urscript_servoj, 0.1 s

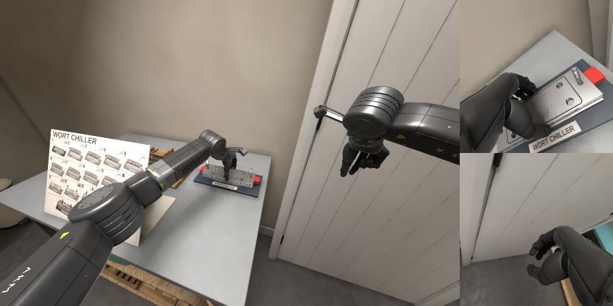R joints 130 51 -100 98 -109 104 -84, 569 -340 192, 0 0 -100, 56 -83 0, 15, tips 15 32 124, 24 62 125, 6 62 125, -10 41 66, -21 39 59. L joints 97 7 -73 48 63 -62 23, 738 5 48, -2 -5 -100, -94 33 0, 66, tips 15 -6 125, 20 -87 126, 4 -87 126, -12 -87 122, -27 -84 109. Torso joints 140. Base. Head 1 18. Camera 210 -1 475, 85 1 -53, 1 -100 0
servoj([2.2697, 0.8891, -1.7531, 1.7110, -1.9086, 1.8149, -1.4719]) # right
rq_move(216) # right
set_thumb([0.015, 0.032, 0.124]) # right
set_index([0.024, 0.062, 0.125]) # right
set_middle([0.006, 0.062, 0.125]) # right
set_ring([-0.010, 0.041, 0.066]) # right
set_little([-0.021, 0.039, 0.059]) # right
servoj([1.6863, 0.1142, -1.2822, 0.8411, 1.1043, -1.0767, 0.4096]) # left
rq_move(80) # left
set_thumb([0.015, -0.006, 0.125]) # left
set_index([0.020, -0.087, 0.126]) # left
set_middle([0.004, -0.087, 0.126]) # left
set_ring([-0.012, -0.087, 0.122]) # left
set_little([-0.027, -0.084, 0.109]) # left
set_torso([0.140])
set_base([0.000, 0.000, 0.0000])
set_head([0.0107, 0.3195])

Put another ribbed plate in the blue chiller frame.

rq_move(215) # right
set_index([0.024, 0.062, 0.126]) # right
set_little([-0.022, 0.039, 0.058]) # right
servoj([1.6872, 0.1137, -1.2823, 0.8408, 1.1040, -1.0779, 0.4112]) # left
rq_move(76) # left
set_thumb([0.015, -0.005, 0.125]) # left
set_index([0.020, -0.088, 0.126]) # left
set_middle([0.004, -0.088, 0.126]) # left
set_ring([-0.012, -0.088, 0.122]) # left
set_little([-0.027, -0.085, 0.109]) # left
set_base([0.000, 0.000, -0.0005])
